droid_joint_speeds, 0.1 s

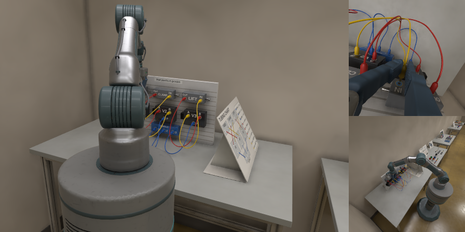R joints -32 46 69 0 64 27, 608 361 259, 0 0 -100, -8 100 0, 11. Torso joints 254. Base. Camera -542 -455 593, 85 43 -31, 46 -89 3

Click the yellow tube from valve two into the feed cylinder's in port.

[0.01, 0.05, -0.08, 0.00, 0.04, -0.01, 0.91, 0.000, 0.000, 0.000, 0.00]
